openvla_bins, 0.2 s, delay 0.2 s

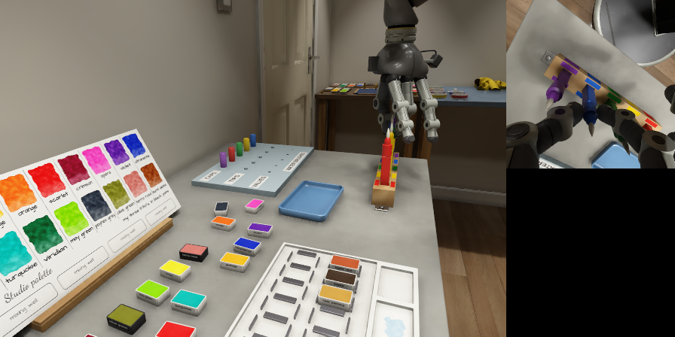R 313 -95 768, 4 96 29, 16 28 -95, 13, tips 0 -20 176, 30 95 176, 0 17 178, -30 108 170. Base. Camera 302, -4 -94 -34

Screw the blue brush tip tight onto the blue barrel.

122 107 124 127 125 125 41 128 127 128 128 140 121 128 131 128 128 134 123 128 128 128
